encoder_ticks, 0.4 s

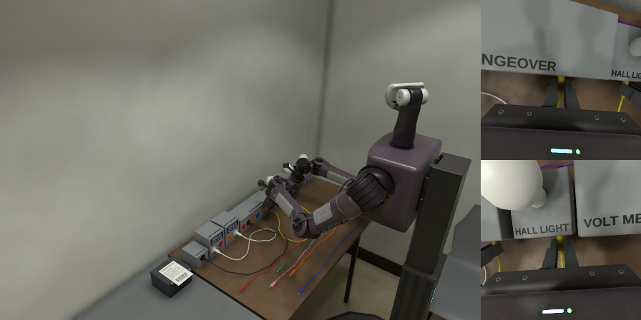R joints 22 3 3 76 -46 -72 45, 617 -177 49, 35 17 -92, 0 -98 -18, 10. L joints 38 1 -37 62 -42 -61 80, 616 -35 48, 35 -18 -92, 1 -98 20, 10. Torso joints 752. Base. Camera -244 1229 1132, 56 -68 -47, -77 -64 -1
2293,2084,2085,2913,1519,1231,2563,10,2475,2056,1626,2751,1573,1350,2961,10,752,0,0,2048

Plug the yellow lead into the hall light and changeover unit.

2297,2080,2091,2909,1514,1221,2563,22,2476,2053,1630,2748,1569,1348,2960,22,752,-1,0,2048
